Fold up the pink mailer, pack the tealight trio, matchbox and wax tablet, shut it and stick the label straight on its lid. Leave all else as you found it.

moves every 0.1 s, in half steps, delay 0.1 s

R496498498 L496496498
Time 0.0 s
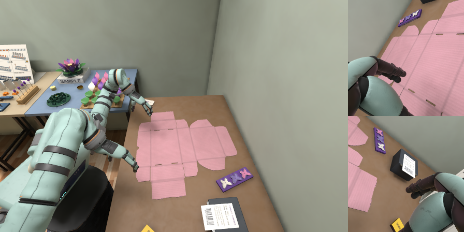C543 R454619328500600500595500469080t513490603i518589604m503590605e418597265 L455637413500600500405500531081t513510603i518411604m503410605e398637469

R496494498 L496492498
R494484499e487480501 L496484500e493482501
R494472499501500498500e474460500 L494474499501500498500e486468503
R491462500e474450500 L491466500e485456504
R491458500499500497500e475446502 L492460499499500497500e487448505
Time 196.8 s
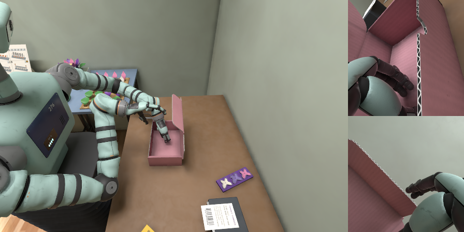C543 R477615374558581505581441501080t513490603i518589604m504590605e439637311 L483673398509600501446504584025t513479604i518441605m503442605e411628462

R526564400529482528500e506526350 L499502497500482509500
R527564396529482528500e484522341 L502490496504466517500
R526562400529480528500 L502480494506454522500
R522562403529480528500 L506472492507448525500t500499500
R524562404531480529500 L509472489506446527500t498497499
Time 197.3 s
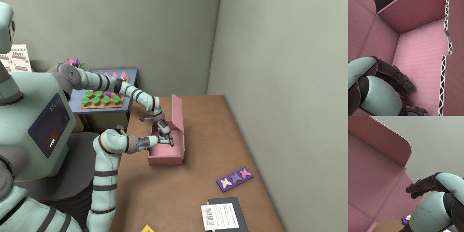C543 R484634348531587538594465504080t513490603i518589604m504590605e434640266 L484670397490599505422489561030t515484606i518441605m503442605e417627460

R536558411531480529500 L516478487507446529500t498496499
R568538444529480528500 L522492490507446529500
R593514486529480528500 L526504496507450525500
R573508543532480527500 L526512500504470515500
R535514581528484525500 L521514502502490505500
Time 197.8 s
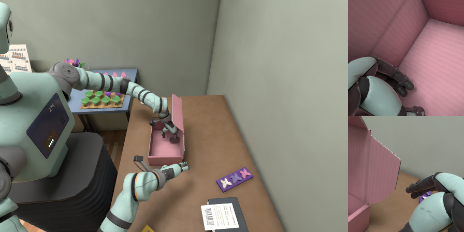C543 R500643341498576565598489517080t513490603i518589604m504590605e435629249 L490669395466594501408466522026t513481605i518441605m503442605e429623451

R509510560517490516500 L509518504500498500500
R499500523 L500522500
L494514498
Lm500498501
L496510500i500498501
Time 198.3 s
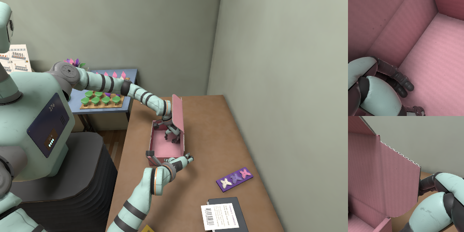C543 R501644348489570570598494520080t513490603i518589604m504590605e439629254 L491672395466594501408467521024t513480605i518444604m503444604e429624450

Li500496502m500497502
Lm500495502
Li500494502
Li500493501m500494502
R499498502 Li500492501m500494502
R498498504 Lm500493502
Li500491502
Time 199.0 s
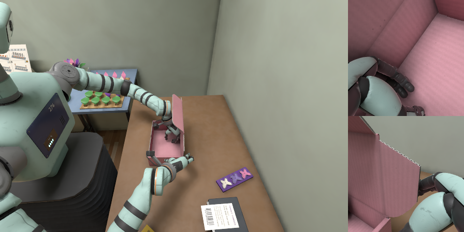C543 R501644349489570570598494520080t513490603i518589604m504590605e439629255 L491672395467594500408467521023t513480605i518445605m503444604e429625450

Lm500492503
Li500490502
R488498497 Lm501492503
R466498488501502498500 Li500489502m501491503
R448500490500504496500
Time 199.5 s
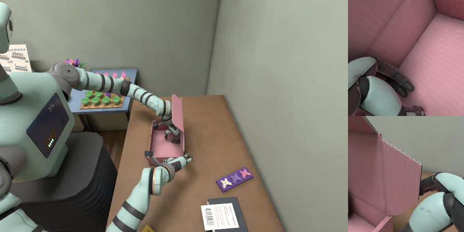C543 R497644348490570570598494520080t513490603i518589604m504590605e436630253 L491672395466594500408467521024t513480605i518444605m504443605e430624450

R439502504498506490500 Li500488502m500490503
R439506519497506488500 Li500488501
R445508535497504488500 Li500488501
R459506545498504488500 Li501487501m500490503
R474502554498504488500i502497501
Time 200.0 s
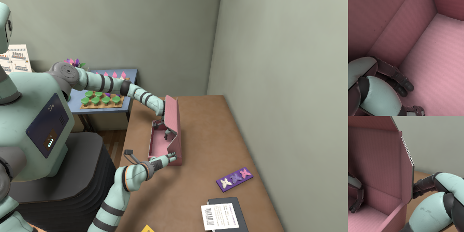C543 R483646353502572569598483514080t513490603i516591603m504590605e426642257 L491672395467594501408467521025t513480605i517443605m504442605e429625450

R492500560499506487500
R509500560500506485500i503497501 Li501487501
R519500556499504482500 Lm500489503
R529502549499504482500i503501500 Li501486501
R535504539500506485500i502504499e514502539
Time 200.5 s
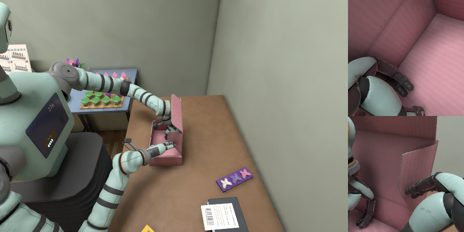C543 R486646367517571568595469509080t513490603i518584606m504590605e425648273 L491672395467594501408467521025t513480605i518442605m504442605e430624450

R536504529501506487500i502505498e514498528 Li501487502
R528502516501502492500i500504499e509500519 Li501487502m500489503
R512502507i499502499e502500510
R504500502m500503499 Lm500489503
hold
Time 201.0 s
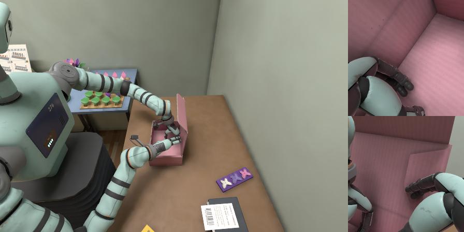C543 R492647372523569568593463506080t513490603i518589604m503588605e427648277 L491672395467594500408467521026t513480605i518442605m504442605e430624450

hold
R480496485499498508500m500504500 Lm499489503
R459492469498494514500
R459492458499492517500m500503500
R468494453499492517500m500499500 Lm499488503
R480496454499494517500i499500500 Li501487501
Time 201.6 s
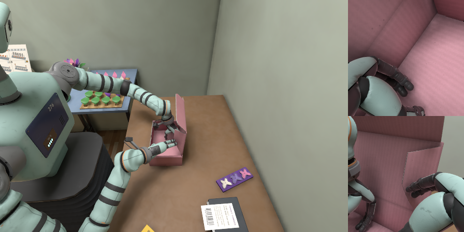C543 R484646364513572568596473510080t513490603i518589604m503592605e425647268 L491672395467594500408467521026t513480605i518442605m504442605e430624450

R492498459500494515500m500498500e507476449
R500498465502494512500
R498498469499496508500t500502501i500493502m500497500 L495506502499500502500t500503500i501484501m499485503
R470490469487496510500t500508501i500487501m500491500 L473474508489498500500t500508500i501477500m499478502
R441484481474494515500t500512501i500485501m500488500 L448436514480498496500t500513500i501471497m500473500e454490556
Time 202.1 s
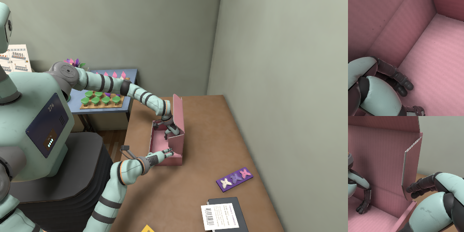C543 R480646354502574568598484515080t513491604i517586605m504588605e426642257 L490671395467594499408468521033t513481605i518435606m503437607e427624453

R446488529464494517500t500511501i500489500m500488500 L435412524475498493500t500517500i500485497m501481497e442480569
R468494578459492519500t500509500i500489500m500488500 L434408532474496495500t500519500i499494500m501491498e439468570
R493502602456492522500t500505499i500489500m500488500 L453412547474496495500t500518499i499497501m500494499e440460563
R510512602454492521500t500503498i500489500m500488500 L479420563474498495500t500513498i500497500m500497500e441460555
R526530585454492520500t500507499i500495500m500488500 L505448583474498495500e440476542
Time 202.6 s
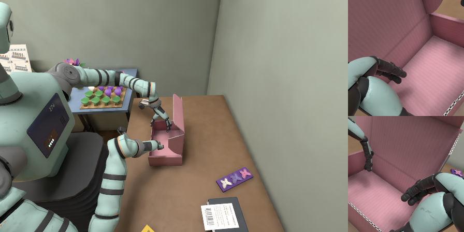C543 R472646368483591537597509522050t513505605i517566606m504569605e446633283 L477649404474593476405479524081t513506604i518412605m503412605e411616470

R539550567457492518500t500511500i500495500m500495500e551440603 L524476600475496493500i500499500e444494528
R549564543462494518500t500512500m500495500e539440582 L530490607475496493500e454504515
R557572525467496516500t500501500m500499500e518456573 L533492606475496493500e472508505
R564570513483496508500t500503499i500495499m500496499 L539492602475496491500e493512497
R564566504t500503500i500499500m500498500 L547492592477496492500e516514487
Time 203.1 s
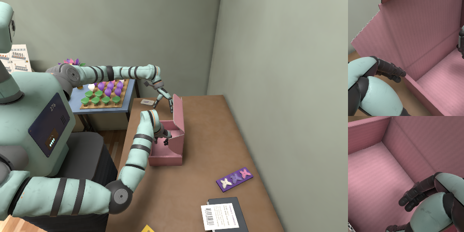C543 R484663382465594500592534521032t513515605i517559606m504560605e454621306 L485643432480586453403491524081t513511603i518411604m503410605e400616474

R540552498m500499500 L569492552477496492500
R512536497502502496500t499500500 L584492502477496492500
R502518494t500505499i500497499m500498499 L558502447477496492500
Rt500509498i500496499m500499500 L521514416479496493500
Rt501510498i500496499m500499500 L502510440487496494500
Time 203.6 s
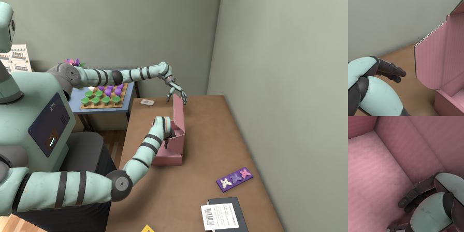C543 R492672383467594500592533521023t513519604i517555604m504556604e453621309 L501643434487573433402503522081t513511603i518411604m503410605e412623465

Rt500499501i500505501m500504502 L499500478
Ri501508502
R495506496501500503500i501509502m500506503 L499498497
Ri501510502m499507503
Ri501510502m499507503
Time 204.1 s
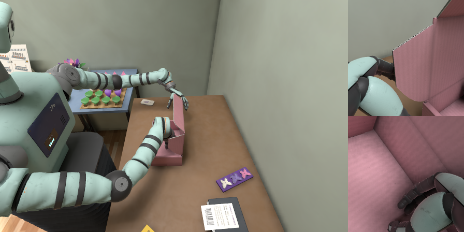C543 R492672382467594500592533521021t513521604i517554604m504555604e453621309 L501644429490571430402506520081t513511603i518411604m503410605e411625465

Ri501511502m499507503 L501498498
Ri501511502m499508503 L502498496
Ri501512502
Ri501512502m499509504 L501498498
Ri501513502
Ri501513502m499509504
Ri501513502m500510504
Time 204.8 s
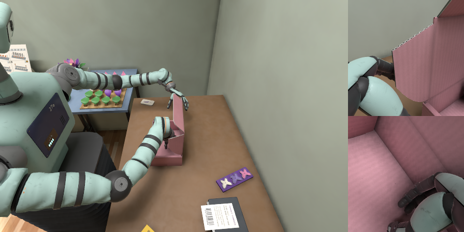C543 R491672382467594500592533521024t513520605i518557605m503557605e453621309 L501644428490571430402506520081t513511603i518411604m503410605e411625464

Ri501514502m500510503
Rm500511503
Ri501514501
Ri501514501m500511503
hold
Ri501514501m500512503
Ri501515501
hold
Rm500513503
hold
L488498503
L463498510498498499500
Rm500513503 L445498507497496497500
